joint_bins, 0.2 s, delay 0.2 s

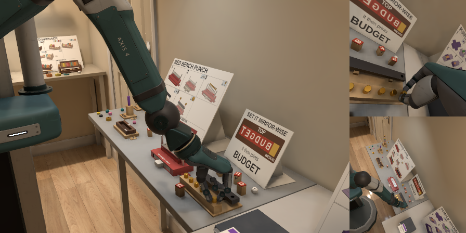R joints -58 49 108 -14 0, 348 492 42, 0 0 -100, 53 85 0, 1, tips 15 35 124, 16 58 126, 6 44 69. Torso joints 666. Base. Camera 897 98 474, -84 45 -32, 48 88 -3

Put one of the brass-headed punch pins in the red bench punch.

128 118 132 134 128 0 128 128 128 128 128 128 128 128 128 128 128 128 128
